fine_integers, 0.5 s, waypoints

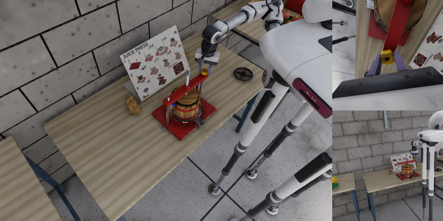R 488 212 971, 0 0 -100, 64 77 0, 34. Base. Camera -228 721 1806, 54 -22 -81, -38 -93 0
48787,21208,97127,10761,29497,-52,3386,0,0,0

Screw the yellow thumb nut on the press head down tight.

48827,21303,97130,9873,29811,-116,4786,-3,18,1
